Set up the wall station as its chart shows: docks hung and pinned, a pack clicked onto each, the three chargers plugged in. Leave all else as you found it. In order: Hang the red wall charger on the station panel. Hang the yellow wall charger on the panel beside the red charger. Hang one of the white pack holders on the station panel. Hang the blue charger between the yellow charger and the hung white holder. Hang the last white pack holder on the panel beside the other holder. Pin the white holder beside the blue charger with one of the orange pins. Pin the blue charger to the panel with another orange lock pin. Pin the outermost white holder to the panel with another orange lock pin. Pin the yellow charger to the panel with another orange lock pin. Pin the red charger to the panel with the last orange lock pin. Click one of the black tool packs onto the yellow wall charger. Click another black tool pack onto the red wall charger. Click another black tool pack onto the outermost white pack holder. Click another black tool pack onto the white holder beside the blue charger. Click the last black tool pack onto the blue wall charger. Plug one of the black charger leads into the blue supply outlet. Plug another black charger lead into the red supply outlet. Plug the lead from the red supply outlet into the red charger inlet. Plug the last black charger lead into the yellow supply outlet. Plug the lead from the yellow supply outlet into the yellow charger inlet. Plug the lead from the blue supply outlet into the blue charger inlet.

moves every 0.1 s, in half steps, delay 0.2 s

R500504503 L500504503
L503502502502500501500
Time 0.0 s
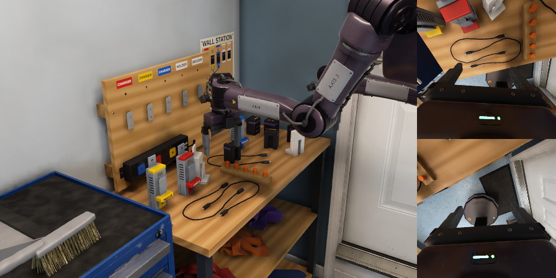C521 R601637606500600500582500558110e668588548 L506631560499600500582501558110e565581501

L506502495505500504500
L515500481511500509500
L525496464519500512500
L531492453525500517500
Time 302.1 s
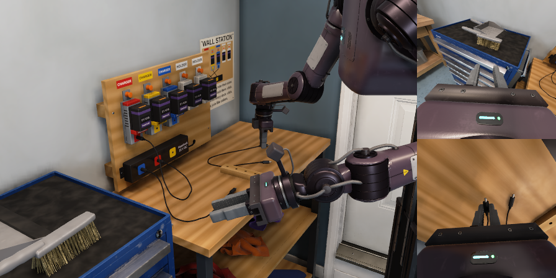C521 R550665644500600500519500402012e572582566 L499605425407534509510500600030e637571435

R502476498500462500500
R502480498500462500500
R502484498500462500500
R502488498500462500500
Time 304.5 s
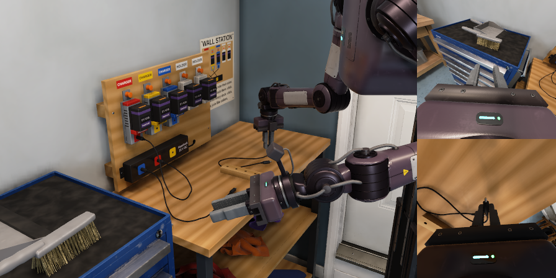C521 R555665639500600500593500536012e591588559 L499605425407534509510500600030e637571435

R514514486500474502500
R510510488500480500500
R507508491500486500500
R505504493500492500500
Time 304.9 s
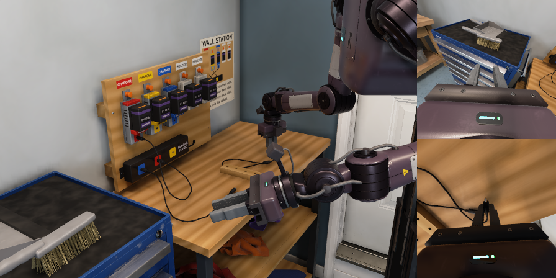C521 R557669636499600500583500556012e594589557 L499605425407534509510500600030e637571435

hold
hold
hold
R498500502
R495502507
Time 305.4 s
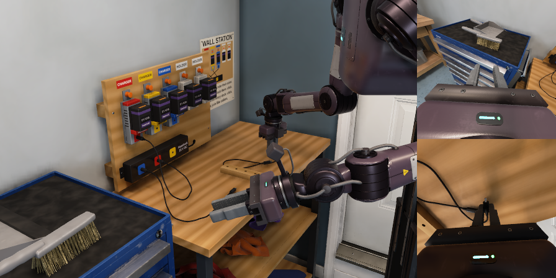C521 R558670635500600500580500561012e595589556 L499605425407534509510500600030e637571435

R488504516
R484506525502500500500
R480508527
R478508528502500502500
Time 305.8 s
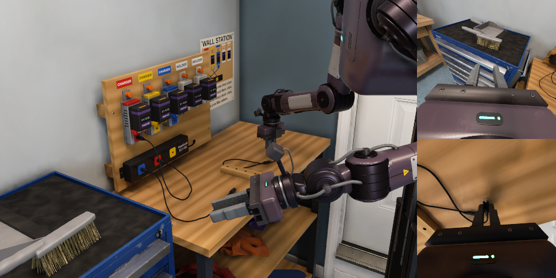C521 R556671638500600500580500560012e594588559 L499605425407534509510500600030e637571435

R482510525
R485510521
R492510511
R498508502
